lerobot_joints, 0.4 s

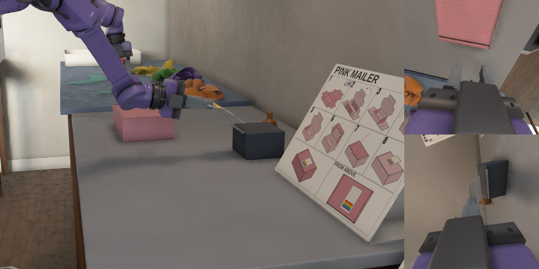R joints 110 44 24 98 -41 62 43, 672 -326 145, 98 -1 -18, -18 0 -98, 0. L joints 117 37 54 108 -61 -74 -6, 499 145 153, 13 -1 -99, -99 1 -13, 43. Torso joints 756. Base. Camera 305 -1638 401, 25 94 -24, 97 -26 1
{"right_j1.pos": 110.1, "right_j2.pos": 43.6, "right_j3.pos": 24.5, "right_j4.pos": 98.2, "right_j5.pos": -40.7, "right_j6.pos": 61.8, "right_j7.pos": 43.2, "right_grip.pos": 0, "left_j1.pos": 117.3, "left_j2.pos": 37.1, "left_j3.pos": 53.7, "left_j4.pos": 108.4, "left_j5.pos": -61.0, "left_j6.pos": -73.5, "left_j7.pos": -6.0, "left_grip.pos": 45, "t1.pos": 755.6, "forward.pos": 0.0, "left.pos": 0.0, "turn_left.pos": 0.0}

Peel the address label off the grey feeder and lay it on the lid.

{"right_j1.pos": 112.4, "right_j2.pos": 37.6, "right_j3.pos": 27.4, "right_j4.pos": 113.8, "right_j5.pos": -35.6, "right_j6.pos": 79.8, "right_j7.pos": 28.4, "right_grip.pos": 0, "left_j1.pos": 114.5, "left_j2.pos": 20.1, "left_j3.pos": 59.1, "left_j4.pos": 87.1, "left_j5.pos": -44.3, "left_j6.pos": -81.9, "left_j7.pos": -8.8, "left_grip.pos": 0, "t1.pos": 754.8, "forward.pos": 0.2, "left.pos": 0.0, "turn_left.pos": 0.0}
